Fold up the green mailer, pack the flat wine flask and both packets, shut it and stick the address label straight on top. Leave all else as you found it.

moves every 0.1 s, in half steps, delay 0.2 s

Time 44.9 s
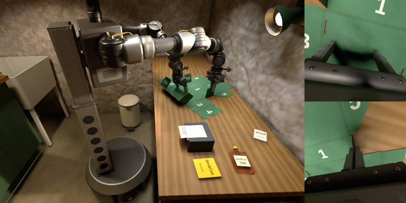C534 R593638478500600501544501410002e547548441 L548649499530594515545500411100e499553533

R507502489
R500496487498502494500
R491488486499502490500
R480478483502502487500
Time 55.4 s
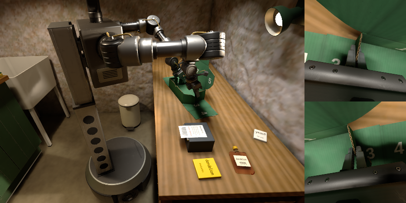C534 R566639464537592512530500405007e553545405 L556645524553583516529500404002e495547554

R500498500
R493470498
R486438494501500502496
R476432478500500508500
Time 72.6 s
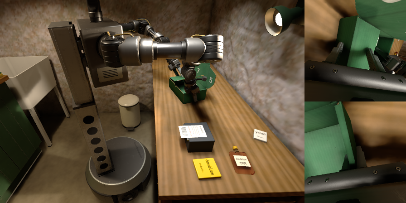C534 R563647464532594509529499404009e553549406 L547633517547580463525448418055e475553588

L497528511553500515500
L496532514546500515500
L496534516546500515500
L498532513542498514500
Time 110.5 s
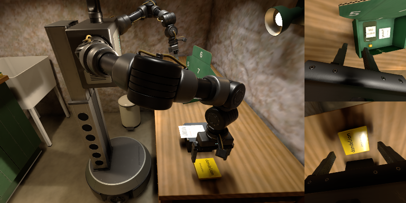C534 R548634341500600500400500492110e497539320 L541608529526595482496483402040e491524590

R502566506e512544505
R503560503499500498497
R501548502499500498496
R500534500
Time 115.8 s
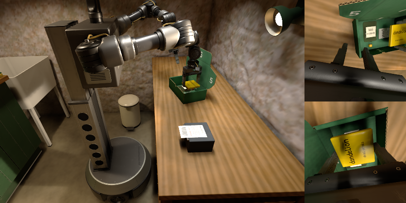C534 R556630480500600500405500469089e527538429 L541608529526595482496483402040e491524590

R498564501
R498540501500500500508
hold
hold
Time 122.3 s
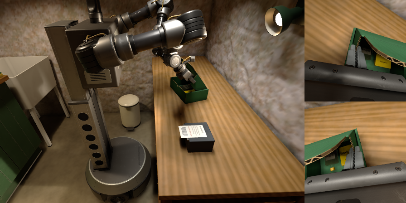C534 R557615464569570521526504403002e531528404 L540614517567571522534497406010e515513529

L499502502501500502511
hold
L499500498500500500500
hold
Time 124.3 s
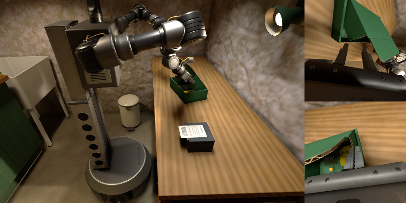C534 R557615464569569522527504404002e531529405 L532602522531573439527432432036e471530607

L506480492423496528500
L507480489422498532500
L507480489423504534503
L507480489424510538500
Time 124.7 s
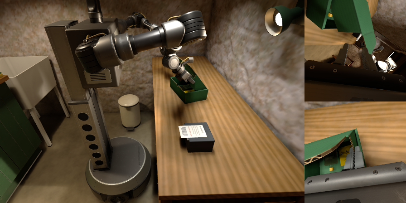C534 R557615464569569522527504404002e531529405 L533598521521538410542413473036e463544612

L506480492426514537504
L504480493426520539500
L503482495430524538500
L503488497450518528500
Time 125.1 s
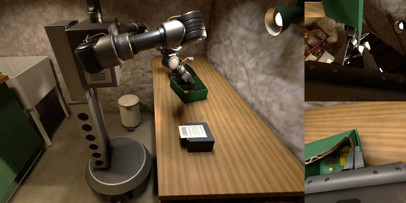C534 R557615464569569522527503404002e531529406 L534593520510493401563423512040e467562610

L501496498475508514500
L501496498492502502500
hold
hold
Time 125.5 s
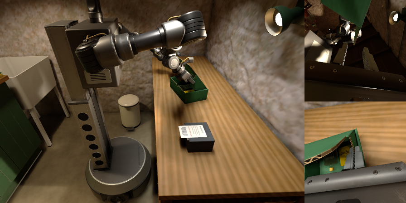C534 R557615464569569522527503404002e531529405 L534592520503466406575439524040e470582602

L501498477501498498500e515490495
L503494455502498493490
L504488444
L502488453501500498460
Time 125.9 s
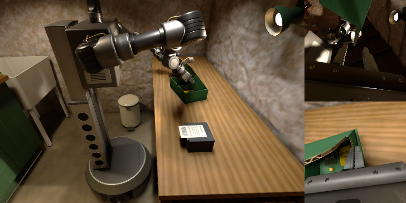C534 R557615464569569522527503404002e531529405 L534591517503466406574438525040e471582602

L501490468
R502502499500502500520 L500494485
L501498496
R500500500500500500500
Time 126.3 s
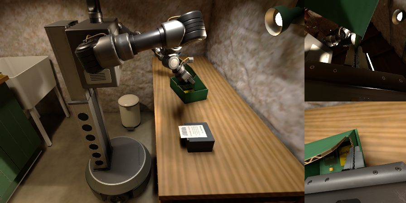C534 R557615464569569522527503404002e531529406 L535589509503467406573436524003e475580600

hold
hold
hold
R497496497501500502506
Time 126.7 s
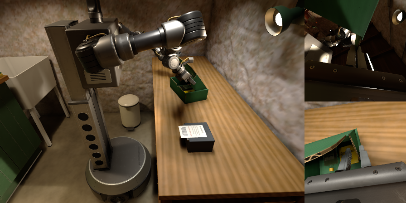C534 R557615464569569521527503404022e531529406 L535589509503467406573436524002e476580600

R481476481500498508500
R469456459500496519504
R485456429496494541500
R510468409497492559508 L499502498499500498500
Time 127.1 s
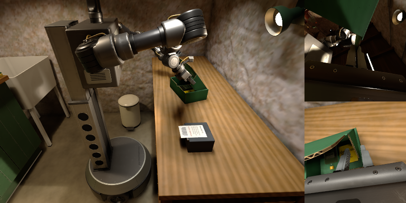C534 R555612462566571522527504404032e531527404 L535589509503467406573436524002e476580600

R524472415508504567500 L494506495504500486500
R519470438519524563513 L488514493510500470500
R509466474528558558500 L477530492518500444500
R501464502533584553513 L469544493525500423500
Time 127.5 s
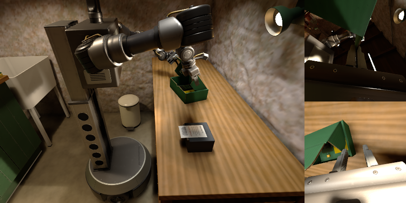C534 R556605446536590524523516404046e528522375 L534589508501469405569432523002e476579600

R496462516532598551500e496504489 L469556493529500410500e535424498
R498464515530602551512e498502492 L473564494532500400500
R498464515527602553500 L481570493535500395500e527420498
R494466521522596552506 L488574495536500393500e507442504
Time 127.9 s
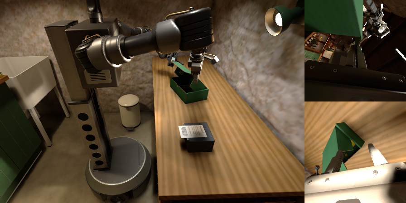C534 R556598446517594530460534415072e526523368 L528598506490487401526404510002e480570600

R486476538515578543500 L496572501535500397500e494466508
R478490559510558533500 L504564505533500402500e490476509
R469508583506532519500 L510554505529500416500e486492510
R462520600502514508500 L510542505524500430500
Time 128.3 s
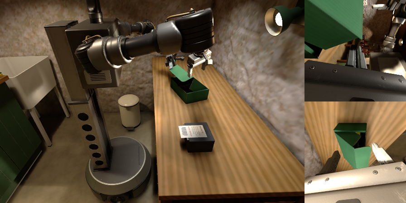C534 R554592452506593537411522460084e527524368 L526612505492518402458410487002e483558601

R456526608 L506526505514502458500
R458526607 L503510503507502481500
R464534595 L500502500
R473544577502500499497
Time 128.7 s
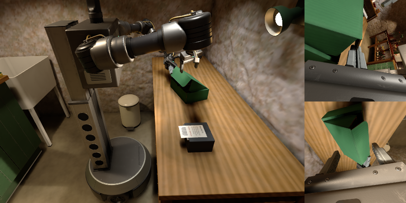C534 R547596471505593537406517470084e531527383 L528620506502532405428435476002e481557602

R492560549501500498500
R508570520503500495488 L499500498499500498510
R516570505504500493500e507546502 L498498499499500498506
R515558502507500488500e505538494 L498498499499500498512
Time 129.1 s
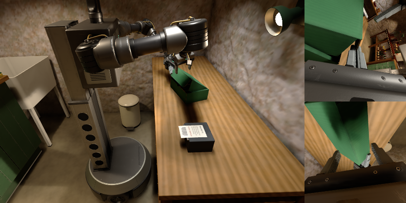C534 R543606485505593537406518470074e533533398 L528620506502533406427436476002e481557602

R509534501 L498496499
L497498505
L500486534
L501478565502496506504
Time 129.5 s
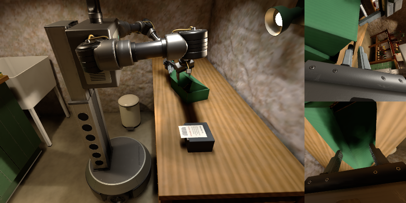C534 R545615485511591540408524470070e534540398 L528619506502533405427436476014e481557602

R502504499 L510472579510482526500
L518474572520466550506
L530476562526448570500
L537480558528434579506
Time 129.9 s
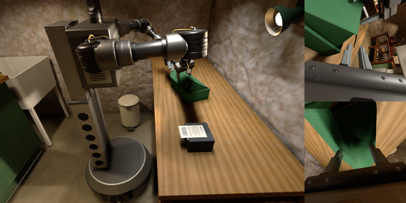C534 R545616485511591540408524470070e534540397 L528615518506537407436430468024e474553607

L544484549527430575500e490448503
L554486538528434563505e515448489
L569494514531452545500e555448467
L586500494535470531505
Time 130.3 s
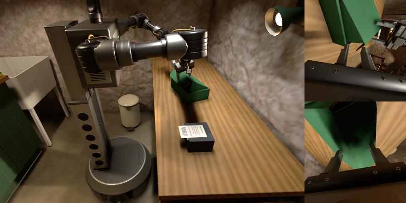C534 R545616485511591540408524470070e534540398 L536612529519559421496420440035e468544610

L600506478540486521500
L608508469543496516505
L608510465542500514500
R502500499 L606510463542500514504
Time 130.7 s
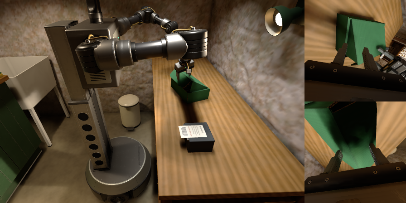C534 R545616485510591540408524470070e534540398 L553612528519580442525439424045e484534599

L601514461540500513500
L591520455535502510500
L571540445525502507500
L553558434516500504500
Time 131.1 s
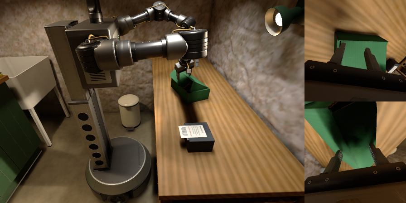C534 R545616485511591540408524470070e534540398 L573614521510593466530464411049e507527570

L534576427
L521582426
L508584445
L500574466
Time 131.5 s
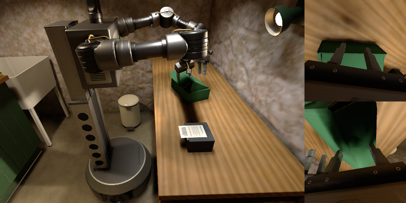C534 R545616485511591540408524470070e534540397 L583625508507597475531474408049e519534545

L496548489
Le501520502
hold
hold
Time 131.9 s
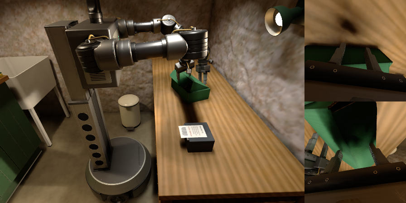C534 R545616485510591540408524470070e534540397 L584637502508597475530474408049e521545538

hold
R516498504499496502500 L486500496502498499500
R530494508499494504492 L473500494502496499500
R532498509501494498500 L474500496500496500500
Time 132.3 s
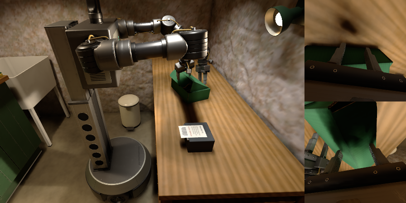C534 R545616485510591540408524470070e534540397 L583637502508596475530474408049e521546538

R523504508506498486481 L485500498
R516510505510500478500
R513514502512500478500
R506524500511498476500 L494502495
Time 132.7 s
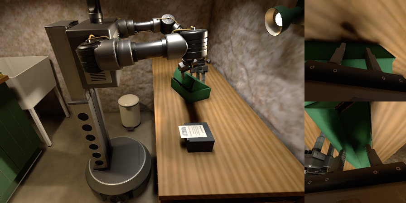C534 R551615487512590542409527467052e534540398 L580637502509597476533474409049e520545543

R497532497511498476500
R491534497512500478500
R488530495508500485505
R482526495496500507500
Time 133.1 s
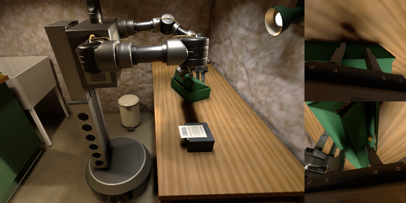C534 R551620487525584549415543469052e534546394 L580637502509597476533474409049e520544543

R477524492486502529508
R477522494483502534500e500486534 Le502502499
R479526494485502527500
R486530494492500515500
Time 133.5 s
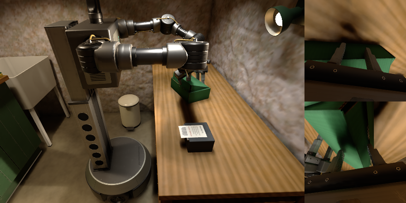C534 R548624485519587546412536469061e534549393 L580637501509597475532474409049e520544543

R490532495496500507500
R495530497497500505500 L499498498
R496524499497500505500
R498518499
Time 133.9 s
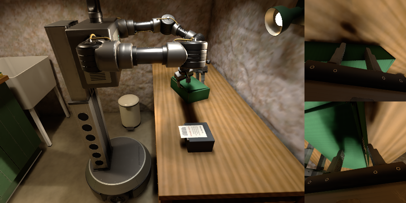C534 R546629485511590541409526467061e534550397 L579637501508597475532474409049e520545543

R498510501
hold
hold
hold
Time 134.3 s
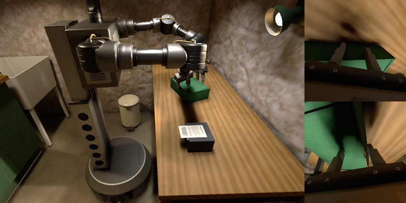C534 R545632485510591541409525467061e534552397 L579637501508597475532474409049e520545543

hold
R495464497 L512464505
R490430488502498499496 L518430511500500500497
R485424459510498491500 L505412522504498499500
R478456421515496481500e493484389 L473426534510498499500
R475480392519494473500e483506355 L444444555516498499494
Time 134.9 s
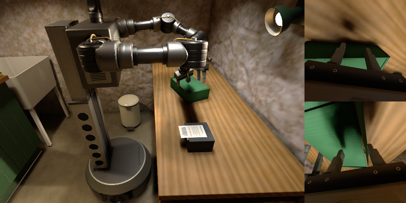C534 R545626484510591541409525467057e534548396 L582631502508597475532474409049e520541542

R474492382520492469495 L426460573522498497487
R472498381520492469500 L416474587524496497500
R472496383522494468500 L414470589524496497493e458444569
R472496381519494467500 L412472588525496499500e457446559
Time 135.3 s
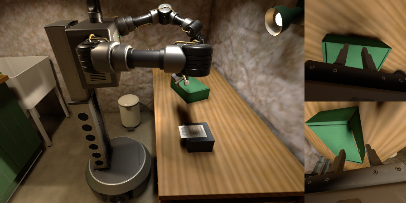C534 R540620465523583552416544468052e531548370 L572619512510598485533483407033e515529553

R471496377519496465495 L418472580525498499500
R471496377519496465500 L445484552516498499500
R471498379519496465497 L478494524
R476498380519498465500
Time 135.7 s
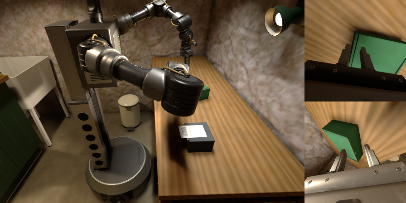C534 R535619442538568563430565472047e512560335 L556613529513599502535497407026e507518566

R479500377518500463500 L501502502
R479504377515500462500
R477510377515500462495
R479514377515500462500
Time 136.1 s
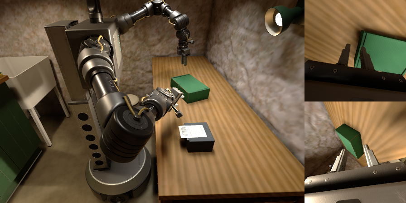C534 R529618417551549571447583480044e476567309 L553613532513599505536500407026e505517568

R479518377515502462500
R480522374515504462500
R478524375515504462495
R478524375515506462500
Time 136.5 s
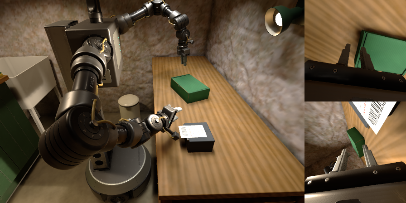C534 R525620393561528574470595489039e456559302 L553613532513599505536500407026e505517568

R477522386514506464500
R482514426509502476500
R491508471
R499502498501500498500
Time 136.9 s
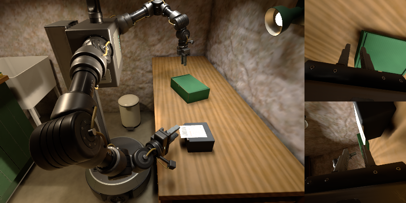C534 R521624368568504573495600499034e453563302 L553613532513599505536500407026e505517568

hold
hold
hold
hold
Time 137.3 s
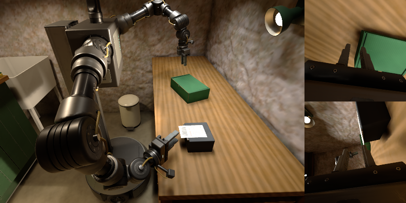C534 R520625364569500573500600500034e454565302 L553613532513599505536500407026e505517568

R501502502
R501502502
hold
hold
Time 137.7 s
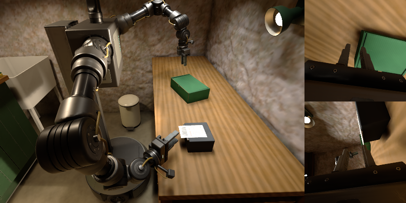C534 R520625364569500573500600500034e454565303 L553613532513599505536500407026e505517568

R514518517e519520507
R528534531e536538514
R538534543499500498500
R538522541
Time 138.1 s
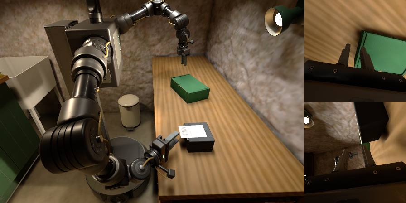C534 R521628366568500573500600500034e455567303 L553613532513599505536500407026e505517568

R529508533
R522502523
R512498511
R504500505
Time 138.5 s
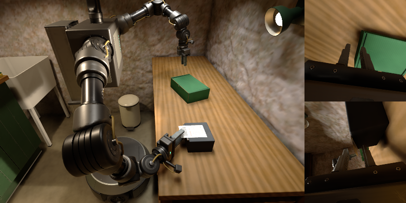C534 R528631374569500573501600500034e461574306 L553613532513599505536500407026e505517568

hold
R500500500500500500466
hold
hold
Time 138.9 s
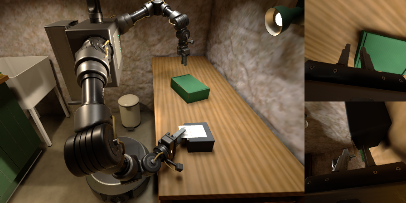C534 R529631375569500573500600500034e462574306 L553613532513599505536500407026e505517568

hold
hold
hold
hold
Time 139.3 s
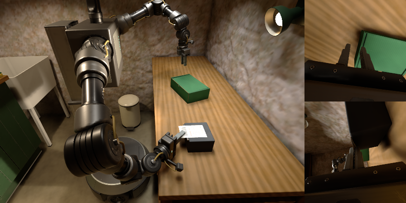C534 R529631375568500573501600500000e462574306 L553613532513599505536500407026e505517568

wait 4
R498498501
hold
hold
hold
R498482501
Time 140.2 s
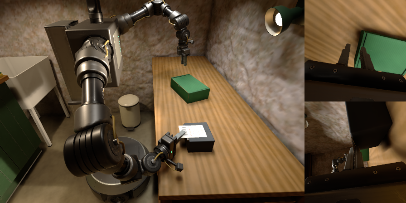C534 R529631375569500573500600500000e462574306 L553613532513599505536500407026e505517568

R498462501
R498436501
R499422502
R503422516500498500500
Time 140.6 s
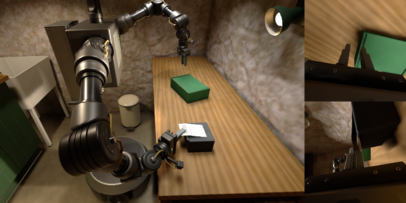C534 R529627375569500573500600500000e461571305 L553613532513599505536500407026e505517568

R507434536500496500500
R513458569500492500500
R517478597500490500500
R521494617501490502500
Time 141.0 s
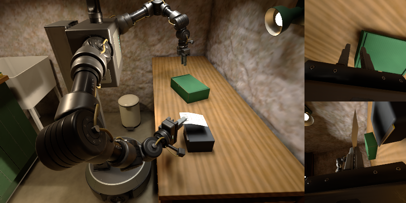C534 R530612379568500574500600500000e456562302 L553613532513599505536500407026e505517568

R522500621501490502500
R521500623501488502500e575552533
R521498621498488501500
R521498623498490501500
